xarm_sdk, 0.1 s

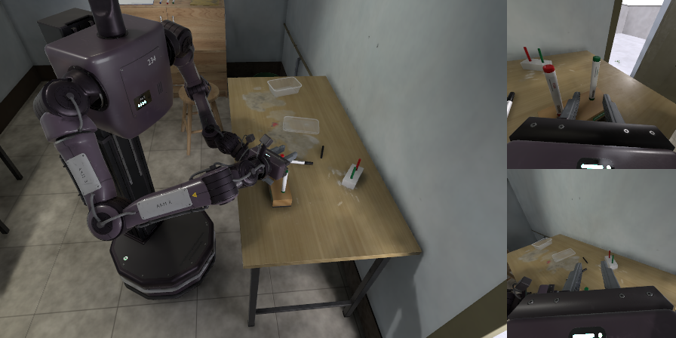R 566 72 1005, 27 93 -25, 96 -28 1, 35. L 509 134 812, 93 -8 -35, -8 -100 0, 42. Base. Camera 751 -598 1614, -28 65 -71, 90 43 3
right.set_servo_cartesian([566.3, 71.8, 1005.1, 176.8, -75.3, 76.8])
right.set_gripper_position(270)
left.set_servo_cartesian([509.5, 134.0, 811.8, 179.8, -69.7, -4.6])
left.set_gripper_position(328)
base.move(0.0, 0.0, 0.0)

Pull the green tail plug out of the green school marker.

right.set_servo_cartesian([568.0, 82.1, 999.3, 178.7, -74.9, 75.3])
left.set_servo_cartesian([514.0, 133.6, 806.0, 179.8, -69.7, -4.7])
